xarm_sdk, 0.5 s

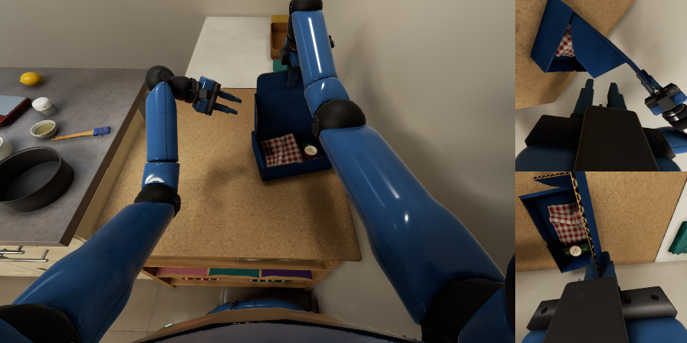R 779 -146 314, 17 2 -99, 97 16 17, 6. L 698 40 285, 20 -82 -54, 48 -40 78, 27. Base. Head -3 54. Camera 103 -4 752, 58 -3 -81, -5 -100 0
right.set_servo_cartesian([778.7, -146.4, 313.9, 170.1, 0.4, 99.5])
right.set_gripper_position(57)
left.set_servo_cartesian([697.9, 40.1, 285.2, 124.6, 18.0, 25.9])
left.set_gripper_position(242)
base.move(0.0, 0.0, 0.0)
head.move(-2.8, 54.4)

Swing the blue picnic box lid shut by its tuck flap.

right.set_servo_cartesian([779.1, -146.1, 313.3, 169.9, 0.4, 99.4])
right.set_gripper_position(0)
left.set_servo_cartesian([706.5, 46.2, 299.5, 122.2, 37.5, 29.4])
left.set_gripper_position(314)
base.move(0.0, 0.1, 0.0)
